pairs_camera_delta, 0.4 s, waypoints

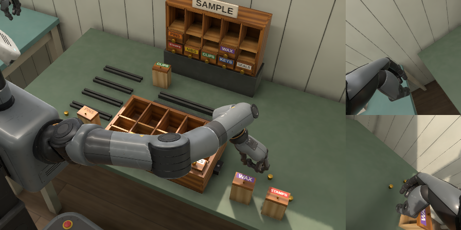R 265 165 1308, 0 69 73, 90 32 -30, 29, tips 17 24 123, 26 70 125, 6 70 124, -13 40 66. L -660 -417 1615, 0 68 73, -34 69 -64, 20, tips 17 -29 124, 25 -65 125, 6 -65 124, -13 -40 66. Base. Camera 1164, 0 -68 -73

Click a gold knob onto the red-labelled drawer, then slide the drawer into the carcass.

R: position x=+77 y=+24 z=+33 rotation rx=+0.1 ry=+0.1 rz=-0.2 grip=+1 thumb thumb_x=+0 thumb_y=+0 thumb_z=+0 index index_x=+0 index_y=+0 index_z=+0 middle middle_x=+0 middle_y=-1 middle_z=+0 ring ring_x=+0 ring_y=+0 ring_z=+0 | L: position x=+0 y=+0 z=+0 grip=+1 thumb thumb_x=+0 thumb_y=+1 thumb_z=+0 index index_x=+0 index_y=+0 index_z=+0 middle middle_x=+0 middle_y=+0 middle_z=+0 ring ring_x=+0 ring_y=+0 ring_z=+0 | base forward=+0 left=+0 turn_left=+0.0
